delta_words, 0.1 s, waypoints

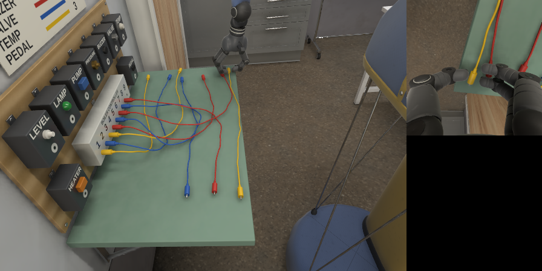R 61 600 1064, -19 98 6, -95 -17 -24, 21, tips 0 -22 157, 15 22 159, -15 22 159. Base. Camera 1410, -6 67 74, 100 9 0

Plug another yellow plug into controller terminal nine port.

R down 7 near 1 ccw 1 close 5t500500501i500499500m500499500 B500500500
